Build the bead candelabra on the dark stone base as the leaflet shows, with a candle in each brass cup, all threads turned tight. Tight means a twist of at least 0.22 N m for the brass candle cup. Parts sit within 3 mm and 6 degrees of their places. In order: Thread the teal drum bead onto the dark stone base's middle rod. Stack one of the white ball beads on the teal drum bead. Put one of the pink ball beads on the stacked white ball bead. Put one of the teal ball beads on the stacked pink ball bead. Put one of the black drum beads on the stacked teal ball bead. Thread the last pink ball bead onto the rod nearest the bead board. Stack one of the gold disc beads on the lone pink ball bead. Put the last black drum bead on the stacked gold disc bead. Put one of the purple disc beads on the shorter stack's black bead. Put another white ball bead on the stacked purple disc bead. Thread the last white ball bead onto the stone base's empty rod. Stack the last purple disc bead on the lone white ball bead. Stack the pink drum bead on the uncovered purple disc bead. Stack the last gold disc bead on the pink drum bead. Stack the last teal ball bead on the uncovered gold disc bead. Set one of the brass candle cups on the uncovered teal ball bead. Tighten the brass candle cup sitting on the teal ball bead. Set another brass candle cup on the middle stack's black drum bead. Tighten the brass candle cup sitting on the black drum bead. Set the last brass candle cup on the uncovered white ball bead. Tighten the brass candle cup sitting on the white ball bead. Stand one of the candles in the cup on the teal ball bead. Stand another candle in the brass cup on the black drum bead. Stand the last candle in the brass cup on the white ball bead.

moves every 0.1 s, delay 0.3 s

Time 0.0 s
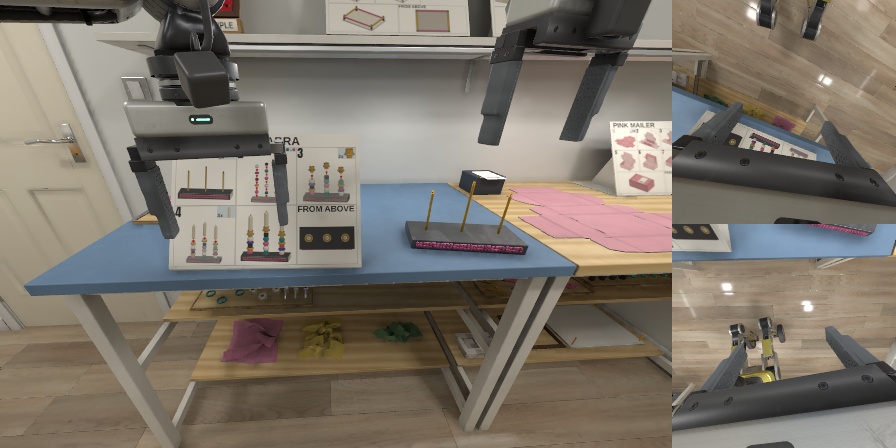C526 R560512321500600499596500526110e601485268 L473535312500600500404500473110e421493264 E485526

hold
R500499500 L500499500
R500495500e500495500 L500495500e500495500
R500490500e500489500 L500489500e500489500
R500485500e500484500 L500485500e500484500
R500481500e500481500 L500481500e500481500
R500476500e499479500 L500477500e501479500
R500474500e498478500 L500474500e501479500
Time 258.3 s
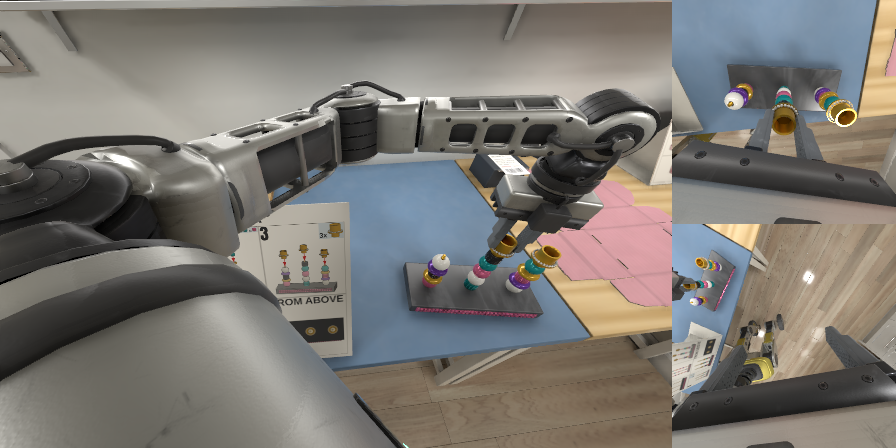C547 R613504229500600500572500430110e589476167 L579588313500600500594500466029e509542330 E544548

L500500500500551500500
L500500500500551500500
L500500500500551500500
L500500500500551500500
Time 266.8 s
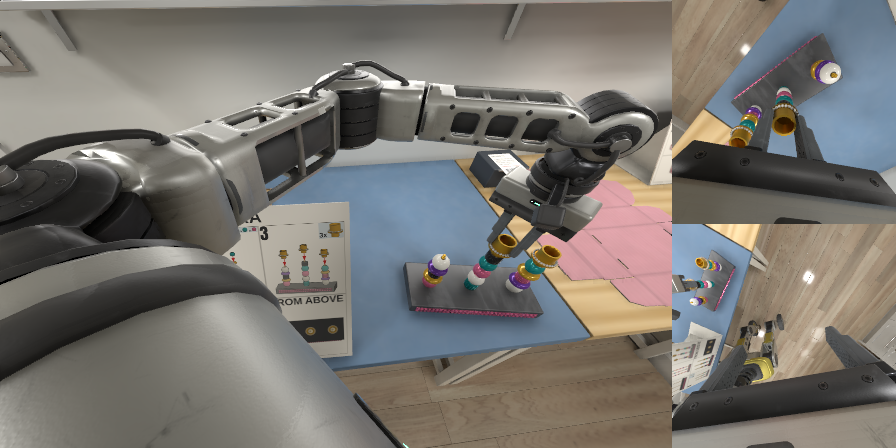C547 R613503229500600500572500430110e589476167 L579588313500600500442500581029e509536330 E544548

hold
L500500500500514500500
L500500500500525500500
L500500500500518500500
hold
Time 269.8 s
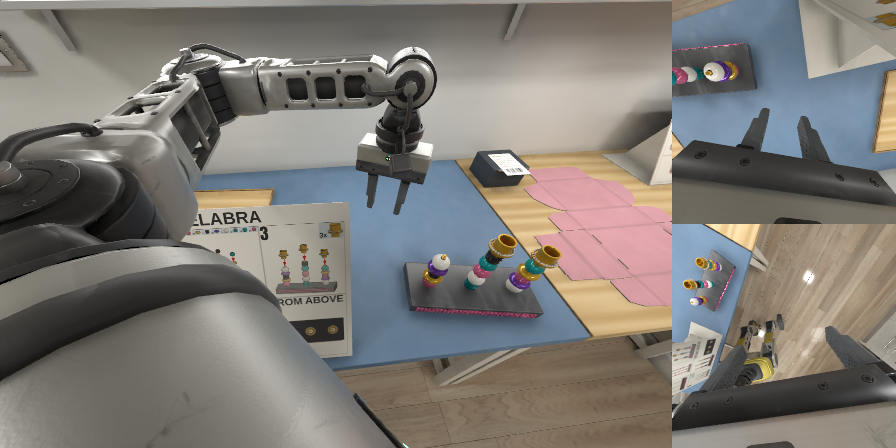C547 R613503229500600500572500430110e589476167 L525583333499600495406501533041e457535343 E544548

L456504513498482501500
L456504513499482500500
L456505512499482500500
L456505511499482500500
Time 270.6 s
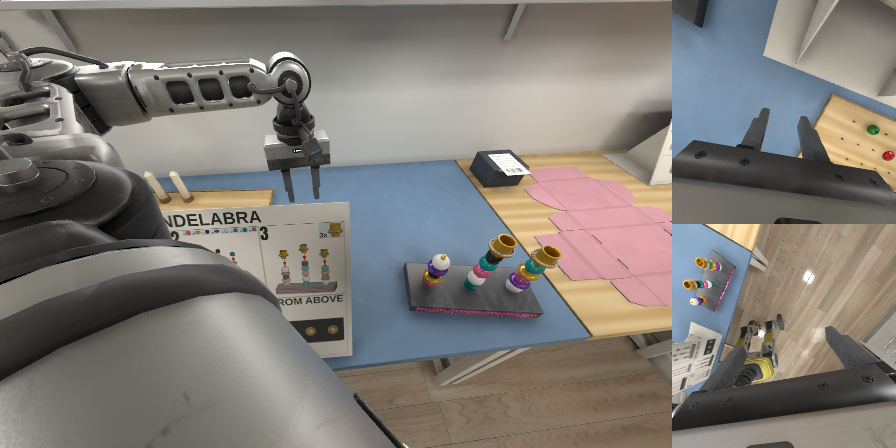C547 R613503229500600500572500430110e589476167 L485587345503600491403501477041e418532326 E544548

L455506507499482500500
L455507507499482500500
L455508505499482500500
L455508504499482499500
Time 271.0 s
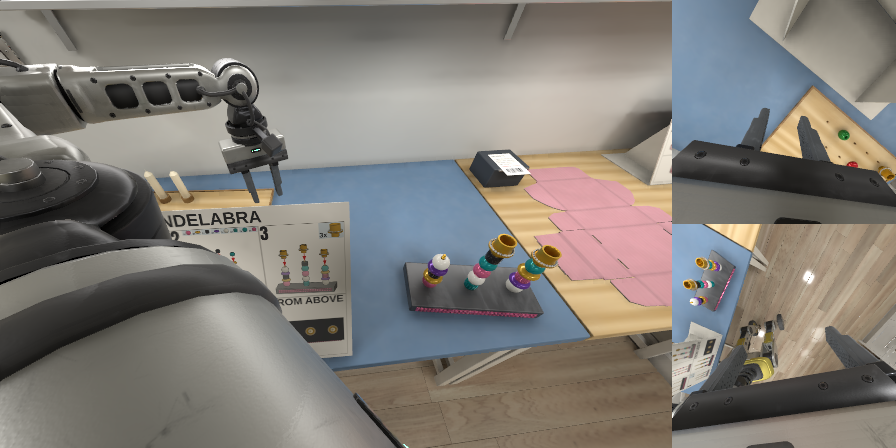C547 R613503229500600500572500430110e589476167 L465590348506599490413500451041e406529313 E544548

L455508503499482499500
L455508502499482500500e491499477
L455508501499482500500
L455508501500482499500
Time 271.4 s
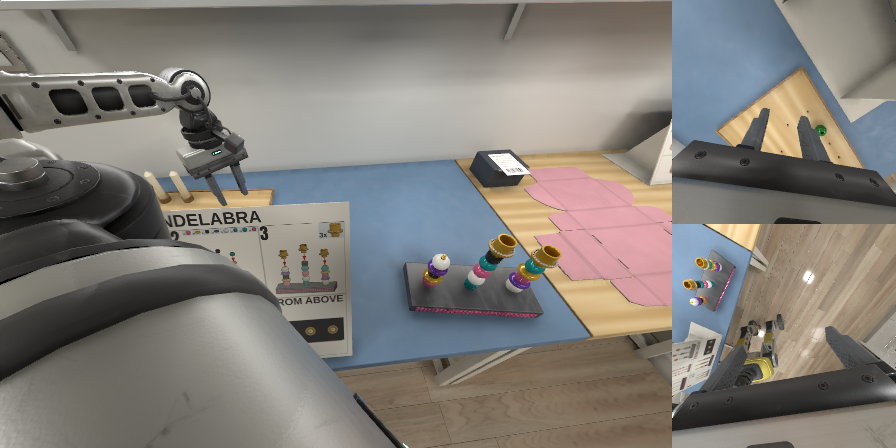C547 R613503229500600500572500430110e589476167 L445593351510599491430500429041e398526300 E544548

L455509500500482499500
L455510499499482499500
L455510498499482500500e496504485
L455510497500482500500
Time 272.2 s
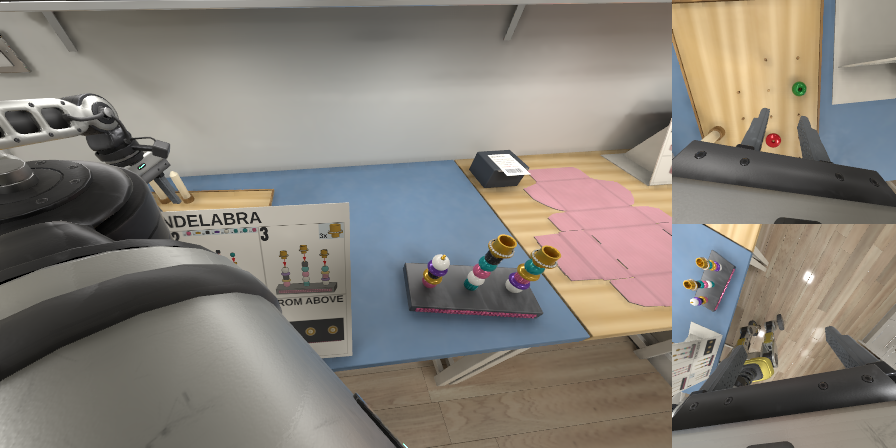C547 R613504229500600500572500430110e589476167 L405602350516599496479500402041e393526284 E544548

L456511493500482500500e499512496
L457512491500482500500e499513498
L457512490501481499500
L457511491501482499500
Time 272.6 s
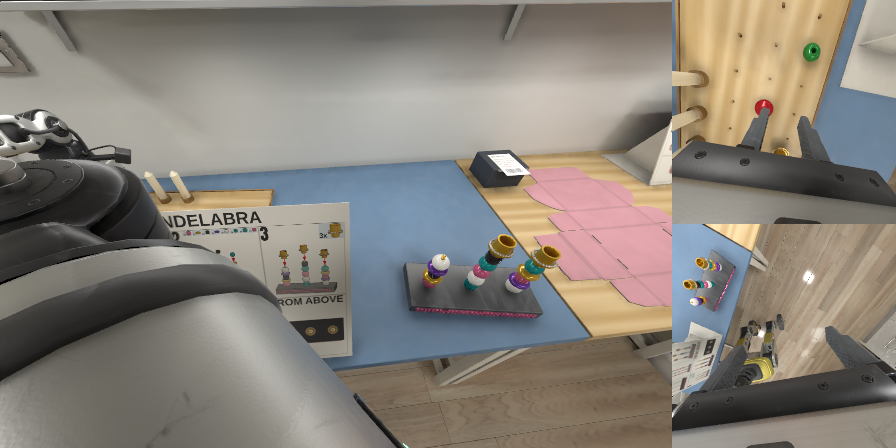C547 R613504229500600500572500430110e589476167 L385607348519598501507500400041e393528282 E544548

L461511491500484500500
L469509493500487500500
L482505496500493500500
hold
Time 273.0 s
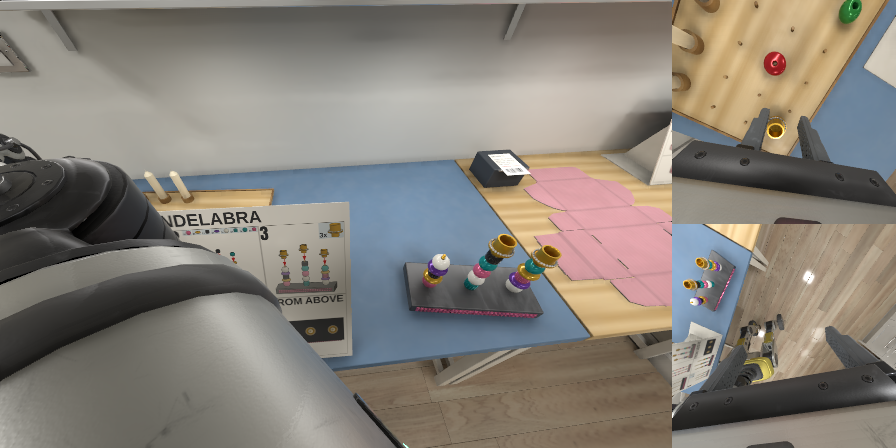C547 R613503229500600500572500430110e589476167 L366612343519598507534500406041e393534282 E544548

L500500500
hold
L500501500
L500510500
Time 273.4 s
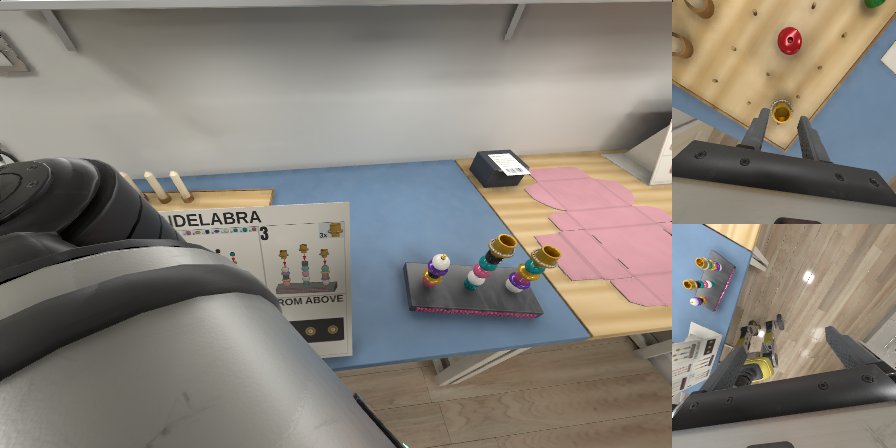C547 R613504229500600500572500430110e589476167 L359614342519598509543500410041e394538285 E544548

L499520501
L499522501
L500520501
L500512500
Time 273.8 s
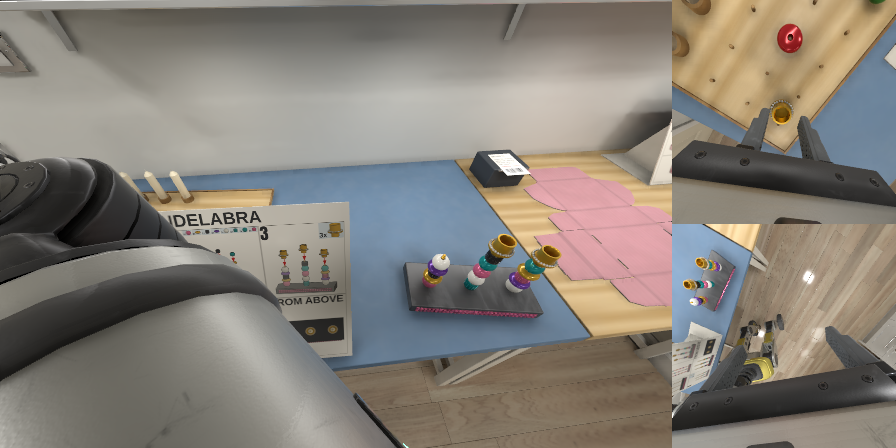C547 R613504229500600500572500430110e589476167 L359617342519598508543500410041e394539286 E544548

hold
hold
L500499500500499500478
hold
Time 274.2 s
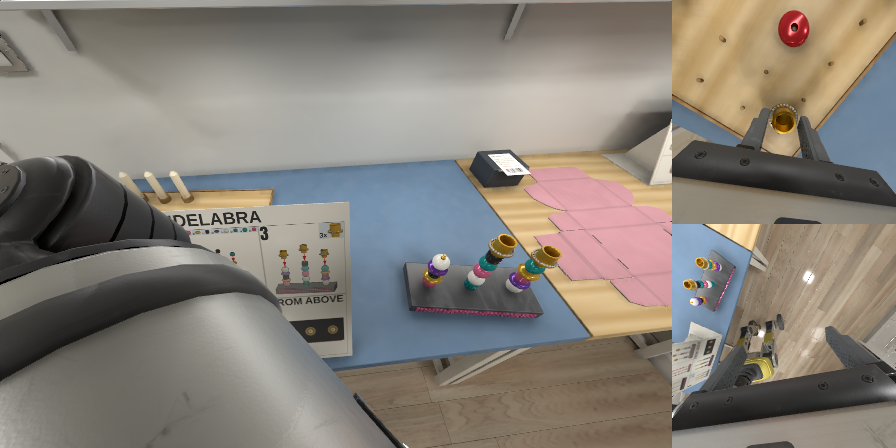C548 R613503229500600500572500430110e589476167 L359624342519598509543500410041e395544289 E544548

L500500500
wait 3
L504484501500504500500
L510469503500509500500
L525472506500513500500
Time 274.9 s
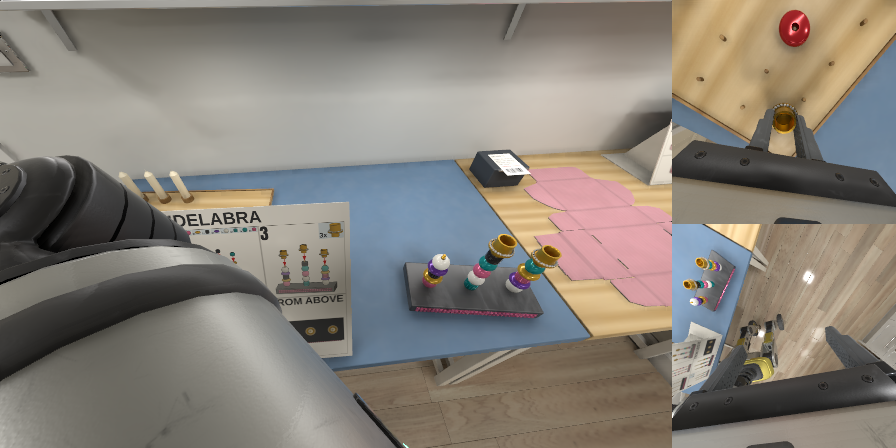C547 R613504229500600500572500430110e589476167 L359624342519598509544500410029e395544288 E544548

L540483511501515500500e495484489
L548490515500517500500e498490494
L552492516500518499500
L553492516500518499500
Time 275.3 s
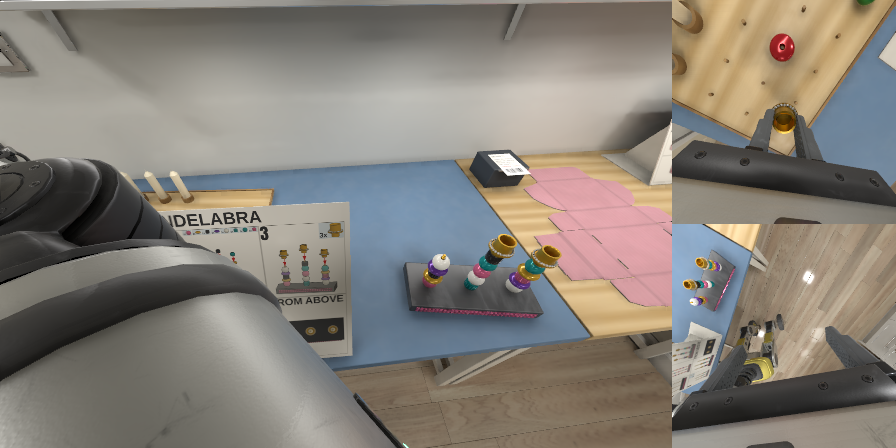C547 R613504229500600500572500430110e589476167 L365614344519598506532500405029e393536285 E544548

L552492515500518500500
L552493515500518500500
L553493516500518499500
L553492514500519499500e505501520
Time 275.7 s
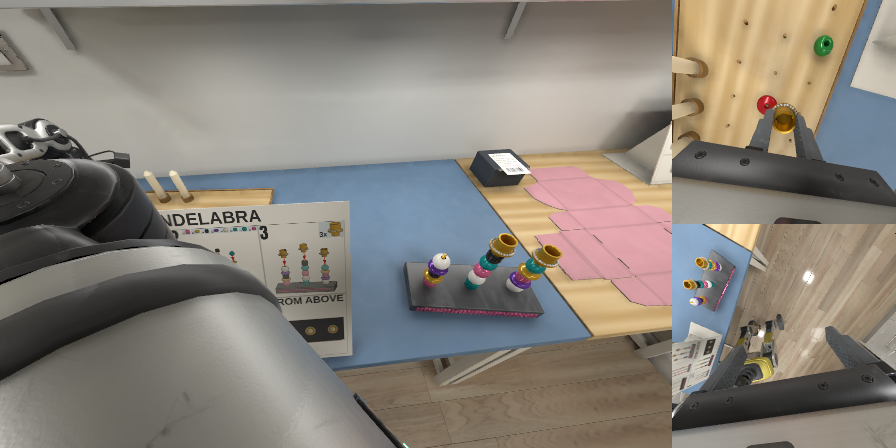C547 R613503229500600500572500430110e589476167 L387610350520598501506500400029e393531284 E544548

L554492512500519500500e506503520
L554493509500518500500
L554493507500518500500
L554492504500518499500
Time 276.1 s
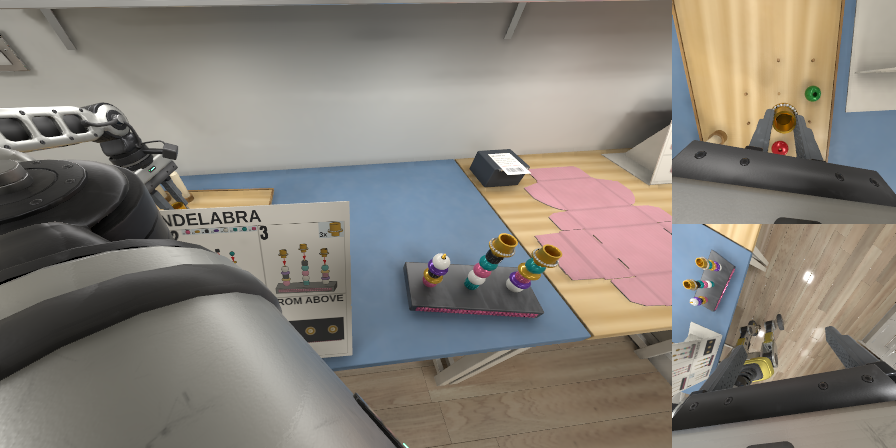C548 R613503229500600499572500430110e589476167 L411607357520598495477500403029e395529291 E544548

L554492501499518499500
L554492498500518500500
L554493496500518500500
L554493493500519500500
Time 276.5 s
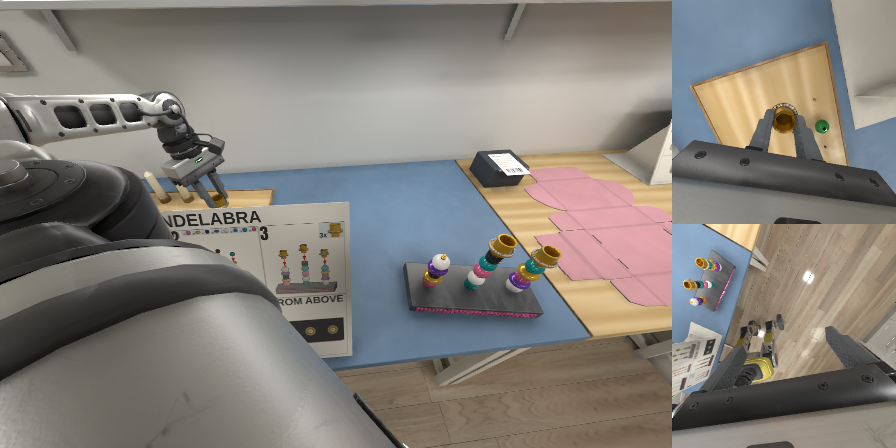C548 R613503229500600500572500430110e589476167 L435603360518598490450500413029e399529301 E544548

L554493490500519500500
L553493488500518500500
L552493485500518499500
L551493482499518499500
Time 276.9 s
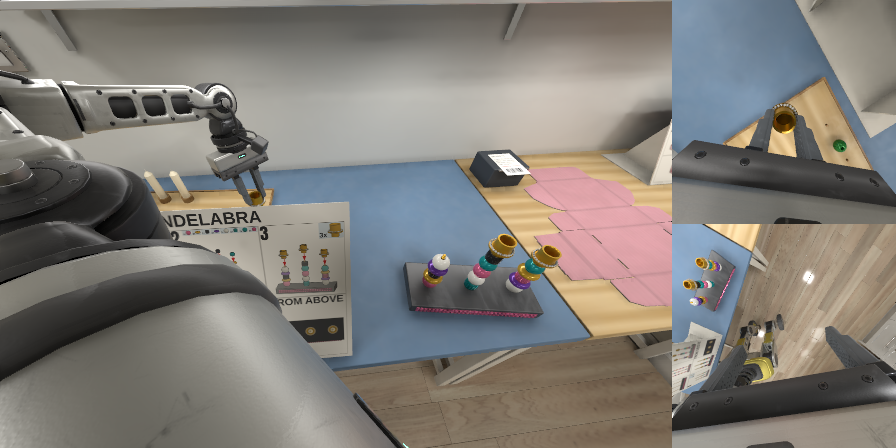C547 R613503229500600500572500430110e589476167 L459600358514598485428500431029e406530313 E544548

L551493481499518500500
L551493480500518500500
L550493479500517500500e537500526
L550493479500514499500e540497524
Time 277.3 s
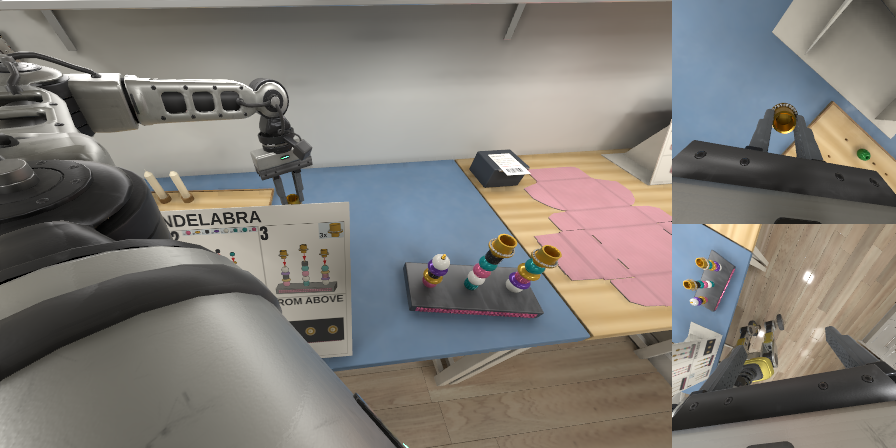C547 R613503229500600500572500430110e589476167 L482597351509598482411500454029e416532325 E544548

L551493479500509499500
L551494479500504500500
L551493479
L551493479500500499500
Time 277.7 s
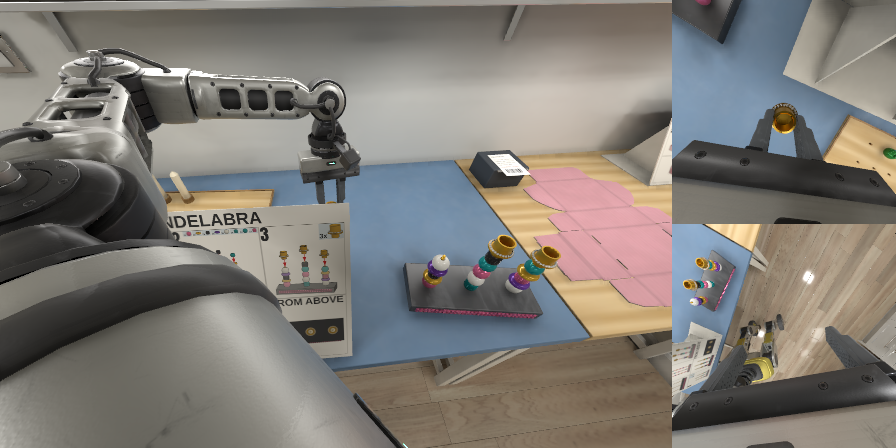C547 R613504229500600500572500430110e589476167 L505595342504598480402500478029e433533336 E544548

L551493479
L551493479
L550493480e551494501
L545494482e546495496
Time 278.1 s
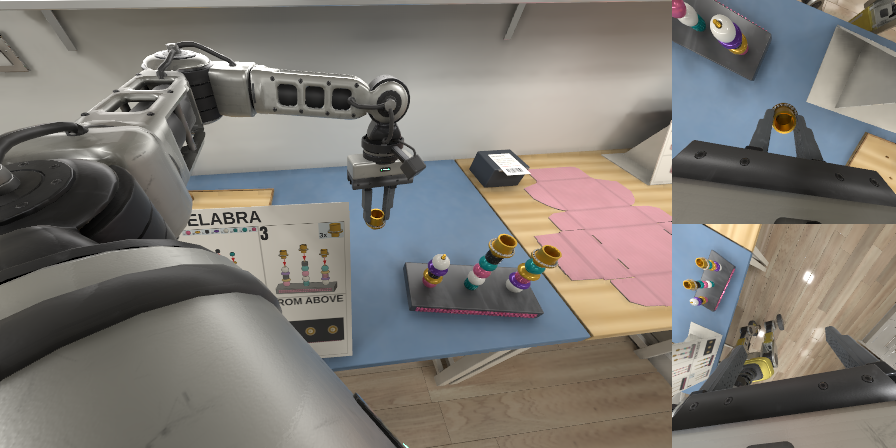C547 R613503229500600500572500430110e589476167 L528591332503598480402499482029e454533343 E544548

L536495485e537497496
L520498491e520499497
L506499497
hold
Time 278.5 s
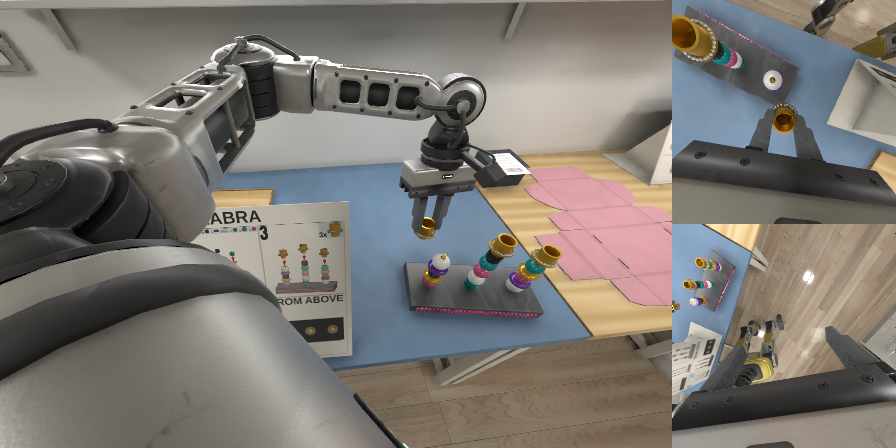C548 R613503229500600500572500430110e589476167 L550588323503598480402499482029e476532343 E544548

hold
L502502490
L504503481
L503506483
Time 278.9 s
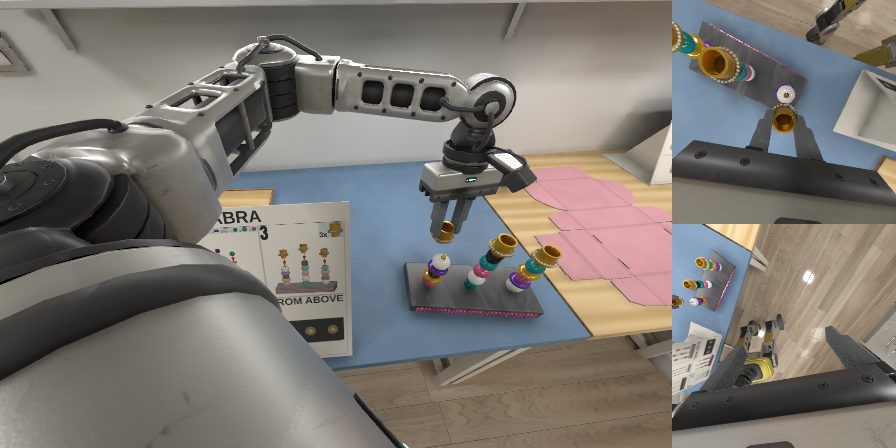C548 R613503229500600500572500430110e589476167 L555588321504598480402500481029e482532342 E544548

L501508491
L500510497
L500509499500500500512
L500506500
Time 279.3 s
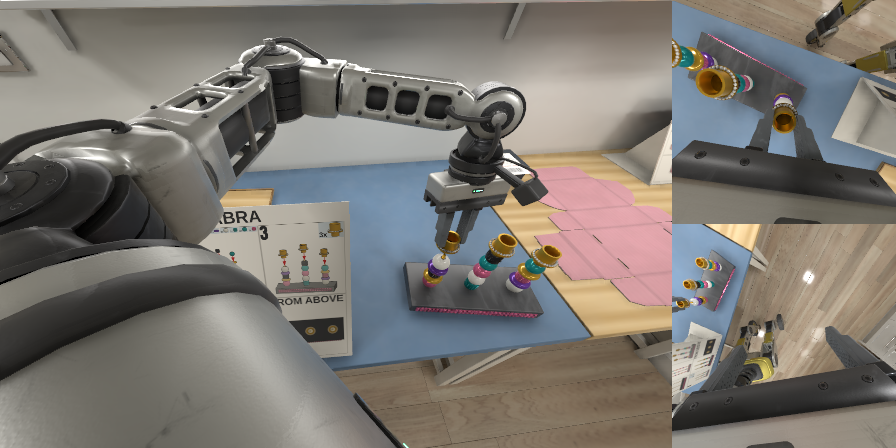C547 R613503229500600500572500430110e589476167 L556589315504598480402500482029e484532342 E544548

hold
hold
hold
hold
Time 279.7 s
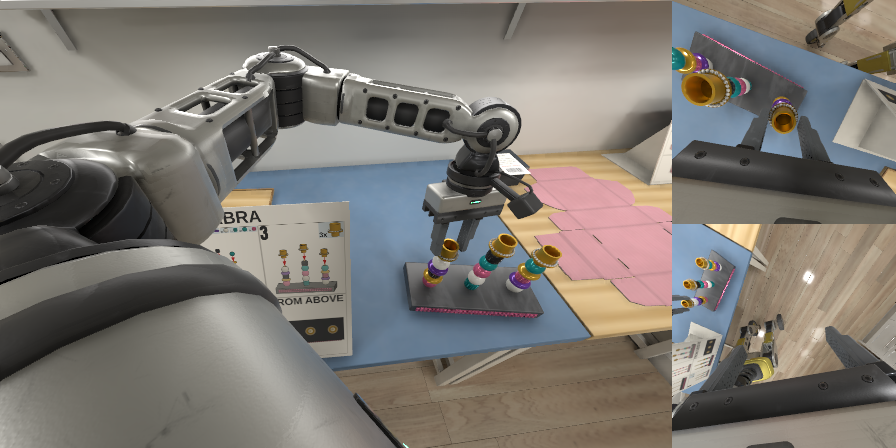C547 R613503229500600500572500430110e589476167 L556593314504598480402500482041e484534342 E544548

L500500501506500501500
L500501501512500502500
L500501500513500503500
L500500500512496503500
L500501500507478502500
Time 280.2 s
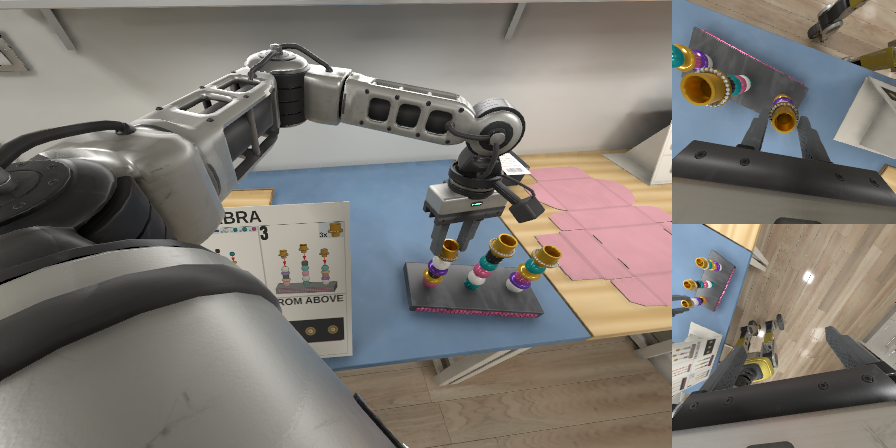C548 R613503229500600500572500430110e589476167 L556593315503599486402500482041e485533341 E544548

L501500500502458500500
L500500500500449500500
L500500500500448500500
L500500500500448500500
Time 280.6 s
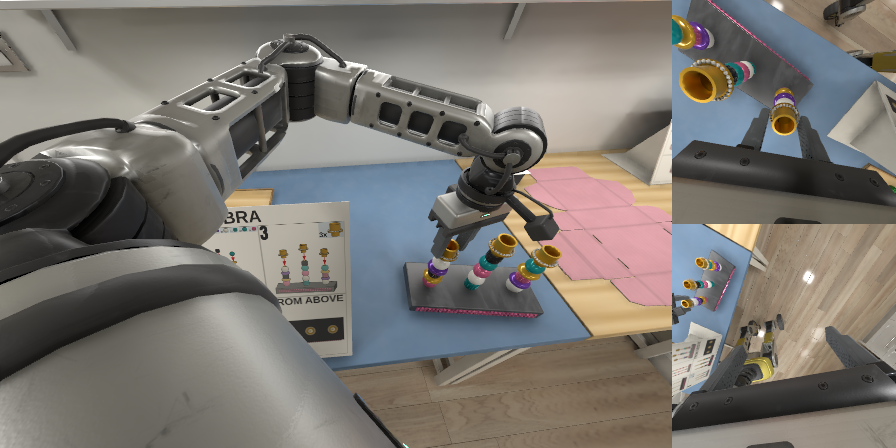C547 R613503229500600500572500430110e589476167 L556593315500600500409500459041e489531340 E544548

L500500500500447500500e500498500
L500500501500447500500
L500500500500448500500
L500500500500448500500
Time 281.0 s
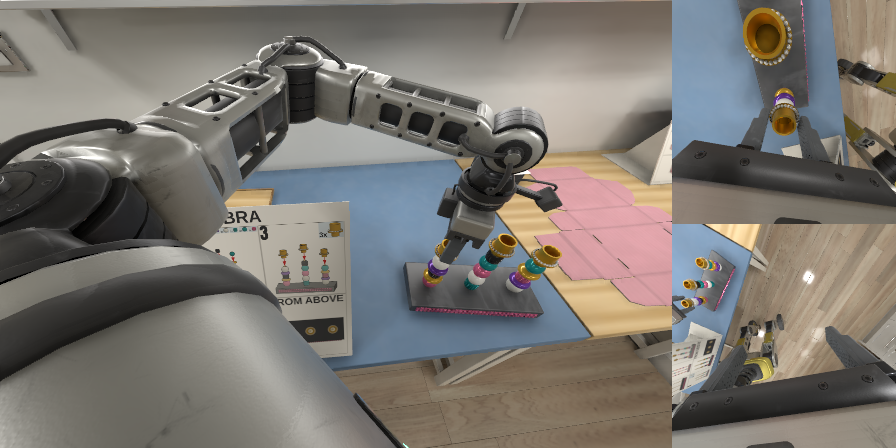C547 R613503229500600500572500430110e589476167 L556593315500600500466500406041e489531340 E544548

L500500500500447500500
L500500500500447500500e499497500
L500500500501448500500
L500500500501448500500
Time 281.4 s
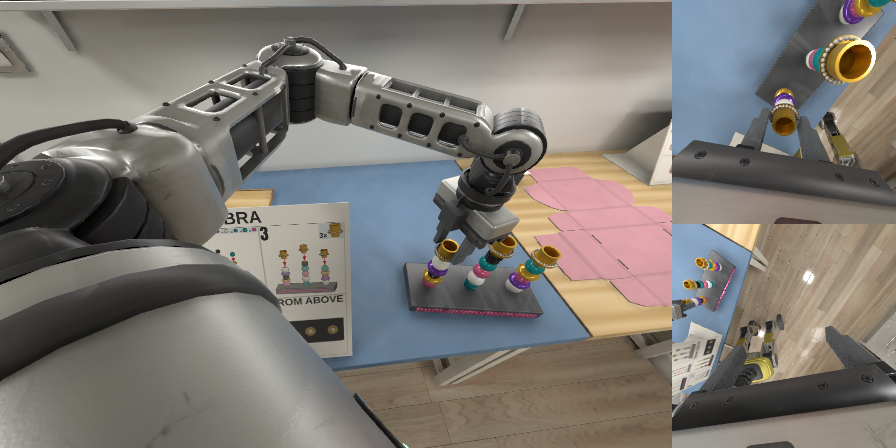C547 R613504229500600500572500430110e589476167 L556594315500600500544500410041e489531340 E544548

L500500500500447500500
L499500500500447500500
L500500500500448500500
L500500500500448500500
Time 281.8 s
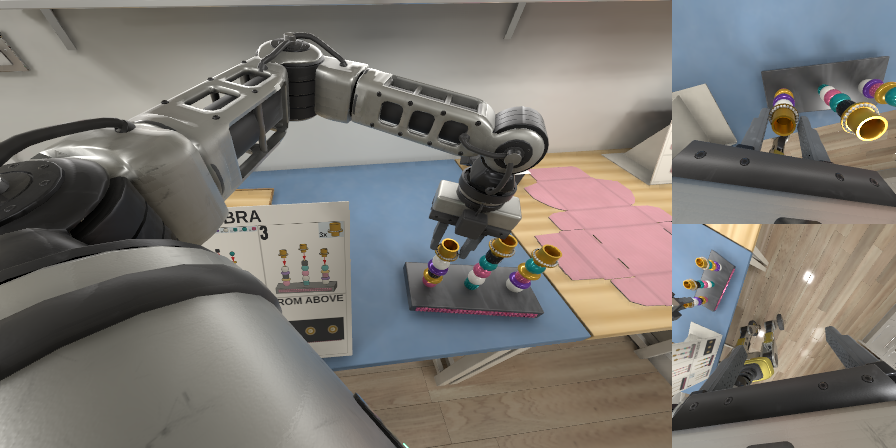C547 R613503229500600500572500430110e589476167 L556593315500600500596500470041e490530340 E544548

L500500500500451500500e500498500
L500500500500470500500
L500500500500490500500
hold
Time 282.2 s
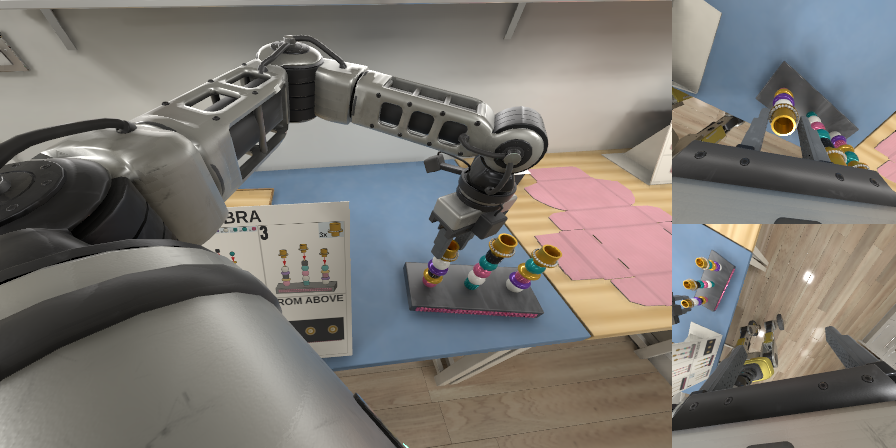C547 R613503229500600500572500430110e589476167 L556593315499600500588501548041e489531340 E544548

L500500500
L500500500500504500478
L500500500500522500500
L500500500500542500500
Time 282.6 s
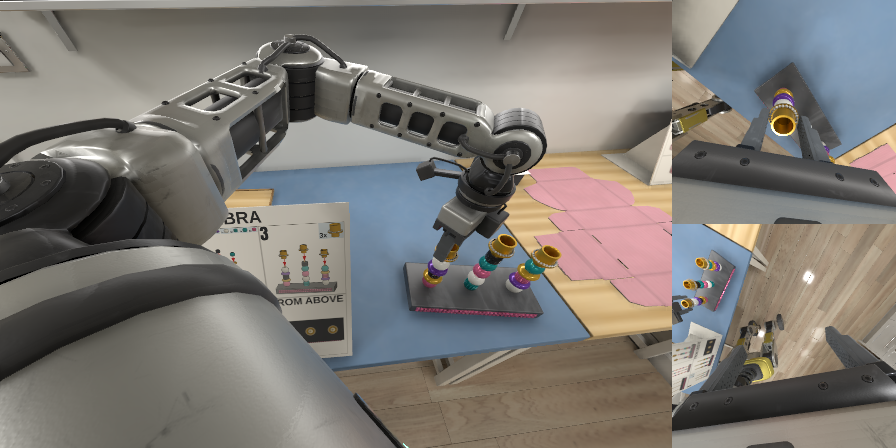C547 R613504229500600500572500430110e589476167 L556594315499600500578501563041e489531340 E544548

L501500500500551500500
L500500500500552500500
L500500500500552500500
L500500500500552500500e500498500
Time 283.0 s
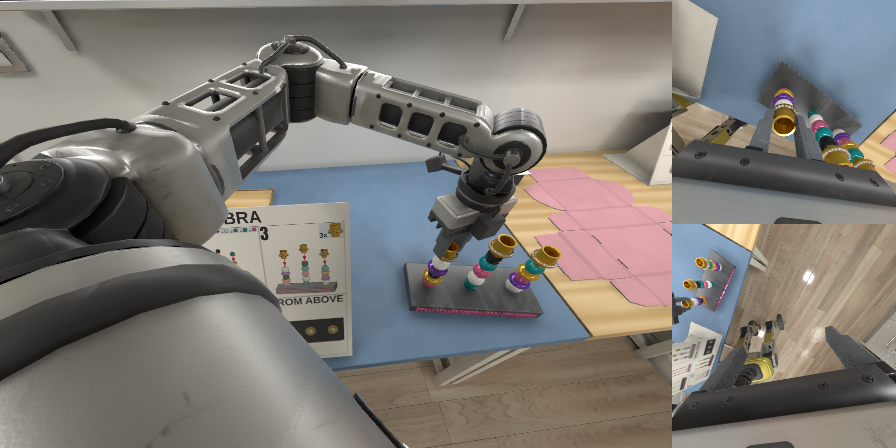C547 R613504229500600500572500430110e589476167 L556594315499600500597501524029e489531340 E544548

L500500500500552500500
L500500500500552500500
L500500500500553500500
L499500500500553500500
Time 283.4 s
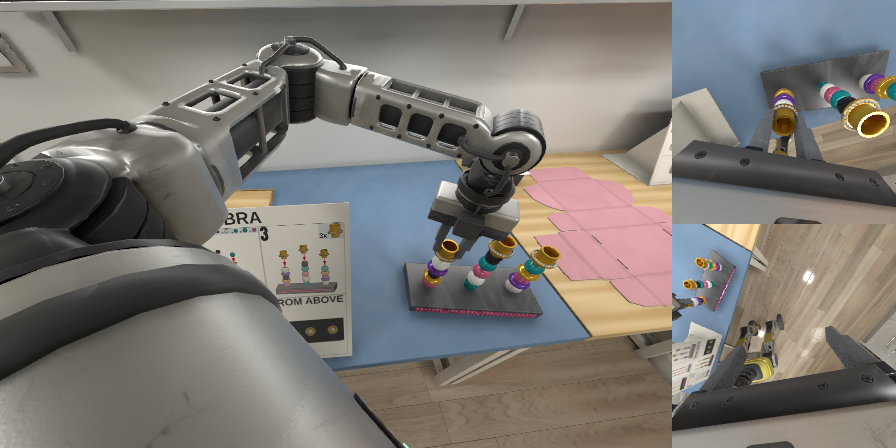C547 R613504229500600500572500430110e589476167 L556594315500600500585500447029e489531340 E544548

L499500500500552501500
L499500500500552501500
L499500501500552501500
L499500501500552501500
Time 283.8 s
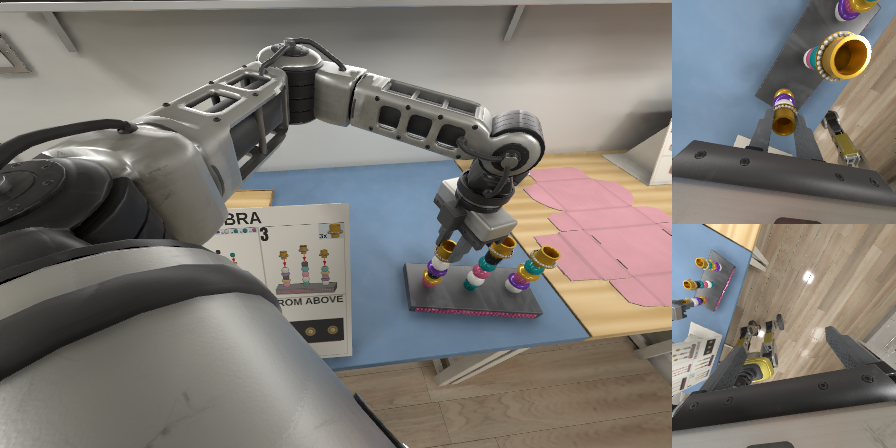C547 R613504229500600500572500430110e589476167 L556594315500600500521500402029e489532340 E544548

L499500501500552501500e501496499
L499500501500552501500
L499500501500552501500
L499500501500552501500
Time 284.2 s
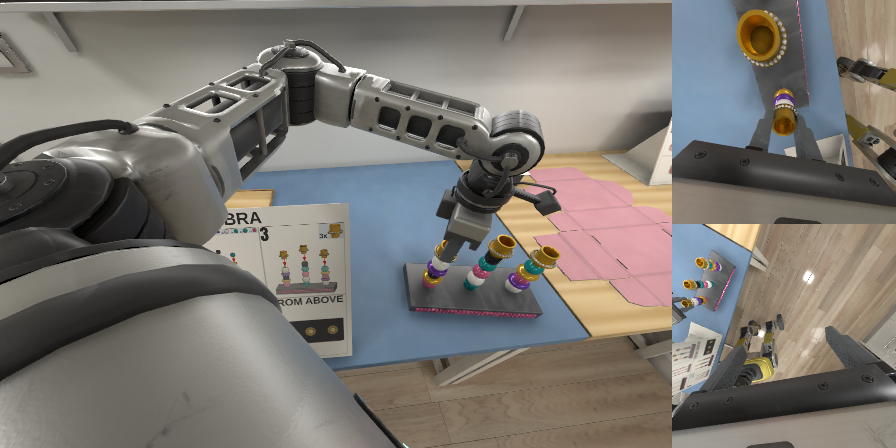C547 R613504229500600500572500430110e589476167 L556594314500600500444500417029e489532340 E544548

L500500502500552501500
L500500502501552501500
L500500502501552500500
L500500502501552500500
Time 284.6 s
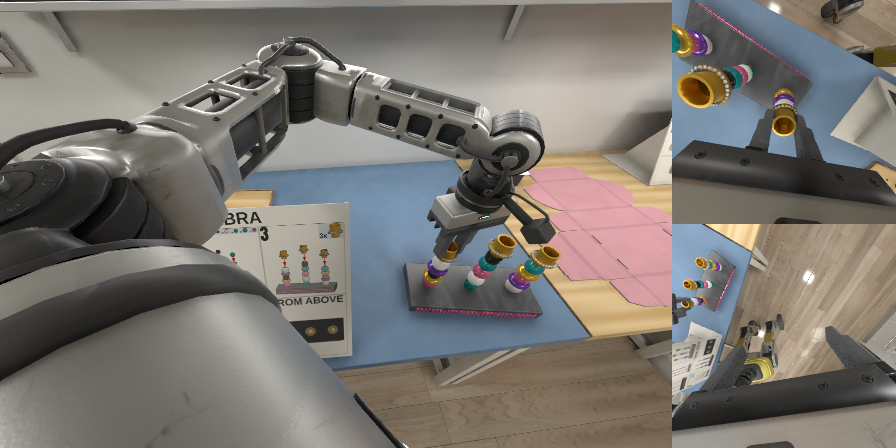C547 R613504229500600500572500430110e589476167 L556594314500600499402500483029e489531340 E544548

L500500502501552500500
L500500502501552500500
L501500502501552500500
L501500501501552500500e501496499
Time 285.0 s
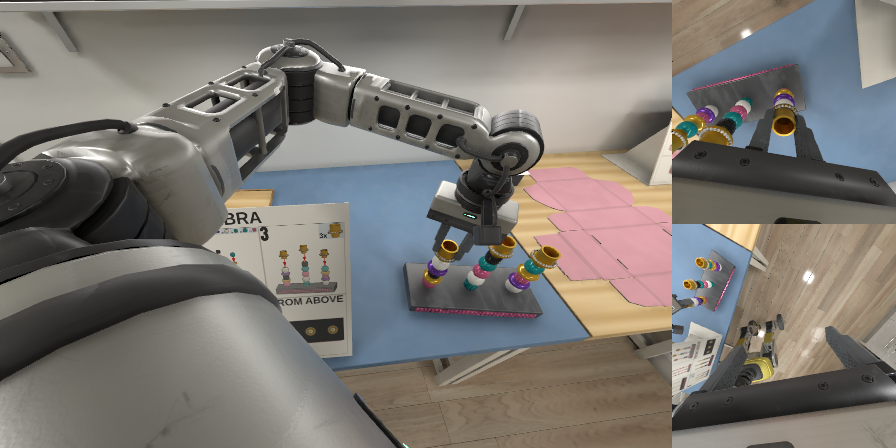C547 R613504229500600500572500430110e589476167 L556594314500600499419500559029e489532340 E544548

L501500501501552500500
L501500501501549500512
L501500501501530500500
L501500501501510500500
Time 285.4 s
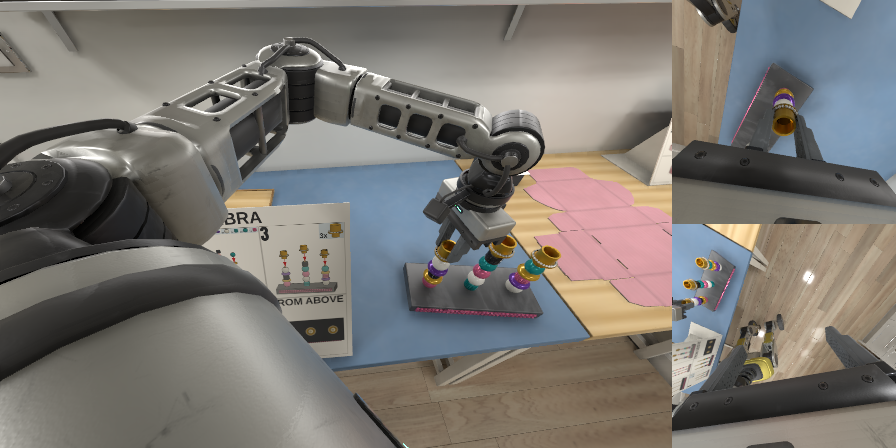C547 R613504229500600500572500430110e589476167 L556594314500600499486501599029e489531340 E544548

L500500500500502500500
hold
hold
L500500500500478500500
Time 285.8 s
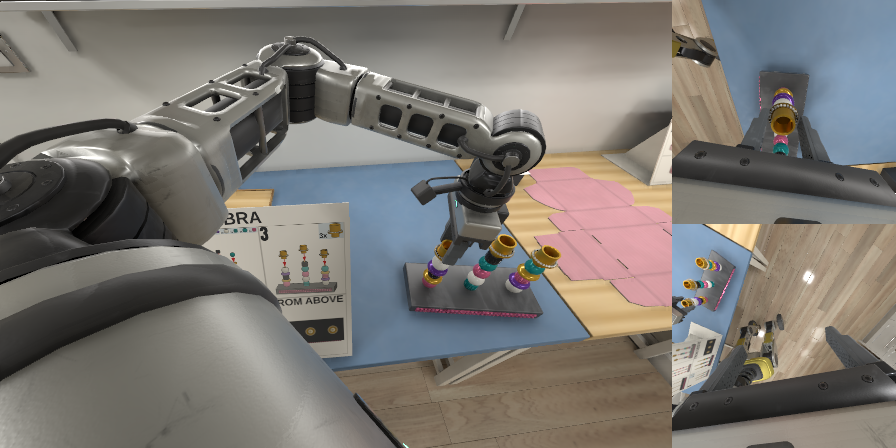C547 R613504229500600500572500430110e589476167 L556594315500600500523500597041e489531340 E544548

L500500500500457500500
L500500500500450500500
L500500500500449500500
L500500500500449500500e501497499
L500500500500450500500
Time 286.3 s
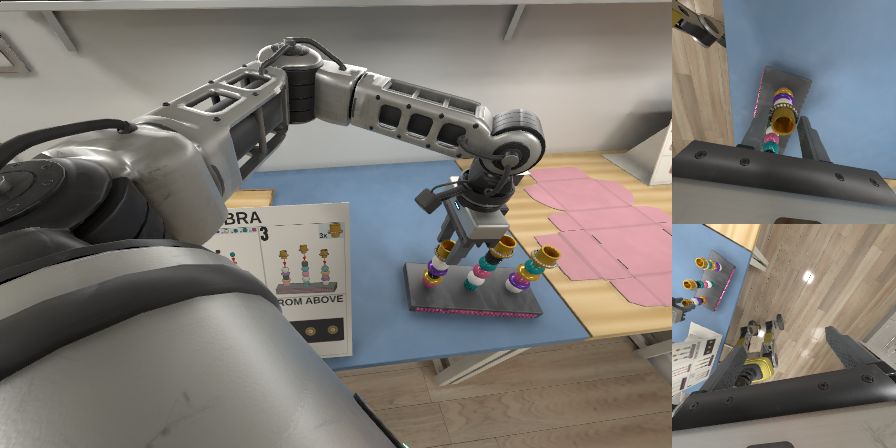C547 R613504229500600500572500430110e589476167 L556594315500600500491500600041e489531340 E544548

L500500500500450500500
L500500500500450500500
L500500500500450500500
L500500500500450500500
